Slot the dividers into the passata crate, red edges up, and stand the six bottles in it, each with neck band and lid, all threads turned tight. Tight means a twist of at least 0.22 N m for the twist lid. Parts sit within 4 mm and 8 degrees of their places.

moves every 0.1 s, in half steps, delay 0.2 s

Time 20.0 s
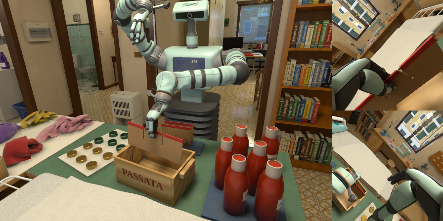C521 R477502448500600500461501408080t513490603i518589604m503590605e446474531 L485579411495600494541508591000t513468605i518457606m503454605e570535452

hold
hold
hold
L507510501
L511522499497500500500
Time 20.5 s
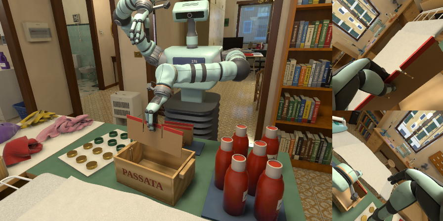C521 R477502448500600500461501408080t513490603i518589604m503590605e446474531 L485574410496600494541508591000t513468605i518457606m503454605e570532451

L508522499
L503518500
L502516501
L502514501
L502514504
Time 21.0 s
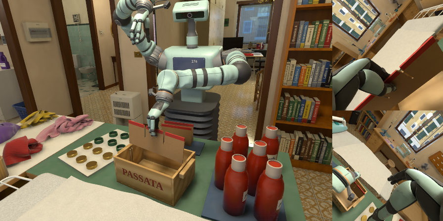C521 R477502448500600500461500408080t513490603i518589604m503590605e446474531 L486579410495600492541509591000t513468605i518457606m503454605e571535451

L502514504498500499500
L500510503498500496500
L497508503497500495500
L496508505497500495500
L496508505497500495500
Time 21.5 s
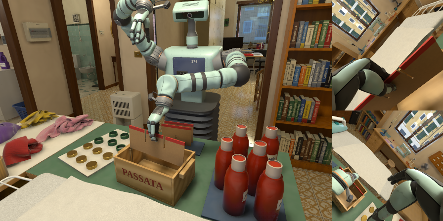C521 R477502448500600500461501408080t513490603i518589604m503590605e446474531 L486584410498600492541509591000t513468605i518457606m503454605e571537452

L498502506
hold
hold
Lm500502499
L502500501
L502514501498500499500
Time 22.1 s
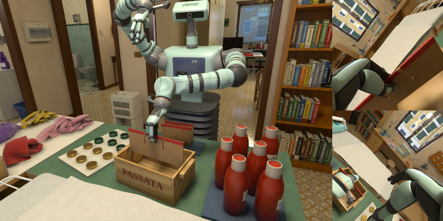C521 R477502448500600500461501408080t513490603i518589604m503590605e446474531 L486585411500599490541509591000t513468605i518457606m503454605e569538452

L502532501
L500550503e491524505
L500564503e488530508
L502564501
L503556503500500500500
